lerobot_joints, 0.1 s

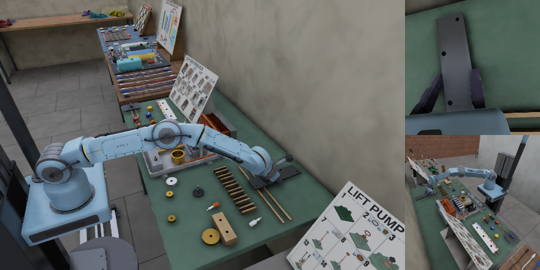R joints 13 74 -26 44 53 44 110, 840 -252 20, 64 2 -77, 4 -100 1, 55. Torso joints 456. Base. Camera 284 -844 772, 30 77 -57, 92 -38 -3
{"j1.pos": 12.8, "j2.pos": 73.8, "j3.pos": -26.3, "j4.pos": 44.5, "j5.pos": 52.7, "j6.pos": 43.9, "j7.pos": 109.8, "grip.pos": 77, "t1.pos": 455.7, "forward.pos": 0.0, "left.pos": 0.0, "turn_left.pos": 0.0}

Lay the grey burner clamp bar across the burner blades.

{"j1.pos": 12.6, "j2.pos": 72.7, "j3.pos": -26.6, "j4.pos": 44.9, "j5.pos": 52.1, "j6.pos": 44.6, "j7.pos": 110.0, "grip.pos": 64, "t1.pos": 455.7, "forward.pos": 0.0, "left.pos": 0.0, "turn_left.pos": 0.0}
